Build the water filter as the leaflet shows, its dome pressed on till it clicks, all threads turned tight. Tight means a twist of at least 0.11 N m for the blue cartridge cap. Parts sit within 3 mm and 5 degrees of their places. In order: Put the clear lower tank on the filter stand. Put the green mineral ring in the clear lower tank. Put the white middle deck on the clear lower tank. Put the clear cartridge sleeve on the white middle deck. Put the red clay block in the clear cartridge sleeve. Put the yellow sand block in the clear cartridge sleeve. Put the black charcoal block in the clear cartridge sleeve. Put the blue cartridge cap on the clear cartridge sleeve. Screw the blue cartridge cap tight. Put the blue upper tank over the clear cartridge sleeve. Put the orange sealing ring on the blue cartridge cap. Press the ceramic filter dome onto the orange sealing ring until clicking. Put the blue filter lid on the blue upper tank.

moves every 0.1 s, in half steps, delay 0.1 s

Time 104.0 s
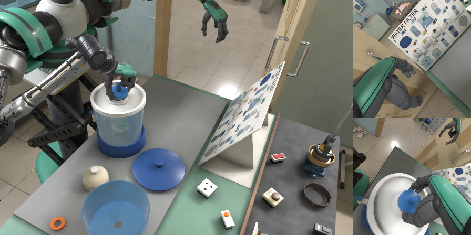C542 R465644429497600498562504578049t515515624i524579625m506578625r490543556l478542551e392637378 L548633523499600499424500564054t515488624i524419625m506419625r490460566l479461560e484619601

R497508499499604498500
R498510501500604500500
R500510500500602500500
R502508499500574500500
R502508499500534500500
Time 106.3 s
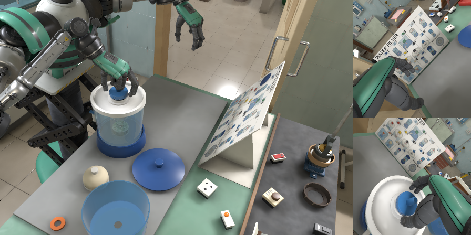C542 R466639429497600499599503488066t514506624i524587625m506586625r490541560l478541554e391631377 L519626489500600500423500564064t515492624i524414625m506414625r490460566l479461560e497616583

R499428489r500499505l500500503e531468501 L429494418500482500500
R501442464r500500504l500500502e493462494 L434494423500468500500e524462399
R502460433e459472492 L438496427498454501500e509438401
R499478403500500500500 L440496431500448500500e495412403
R499492384 L444496436500444500500e479404402
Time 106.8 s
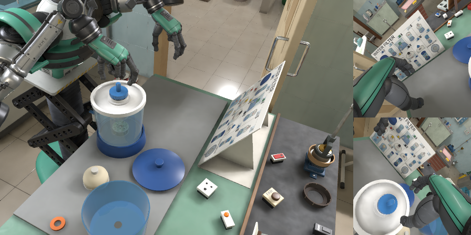C542 R466624419497600499599503488066t515506624i524587625m507587625r490540566l478539559e393624376 L501624468499600500409499540064t515492624i524414625m506414625r490460566l479461560e504607557

R498506376500502500500 L446496439500442500500e463402400
R498514376500504500500 L446496439500442500500e449408400
R495520379500504500500 L446498439500442500500e436418400
R495522379499504498500 L446498439500444500500e422426402
R495524379499504498500 L446500439498444501500e414442403
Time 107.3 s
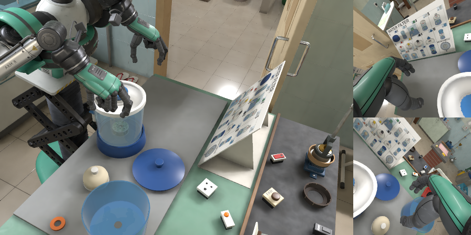C542 R465627386496600500599504486066t515506624i524587625m507587625r490540566l478539559e373621377 L485624451499600501401499488064t515492624i524414625m506414625r490460566l479461560e493582530

R495524379 L445498437498444501500e418472403
R498524380498504501500 L441500435500450500500e424500401
R502522385 L441504435500458500500e419506410
R506518407 L451508446500472500500e427506432
R507514435 L465506461498486501500e448506458
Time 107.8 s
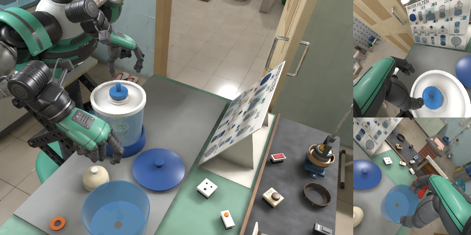C542 R465633354496600501599504483066t515506624i524587625m507587625r490540566l478539559e370621377 L469625433499600501417499445064t515492624i524414625m506414625r490460566l479461560e470575503

R505506469 L483504482
L496500495
R503498503
hold
L500504500
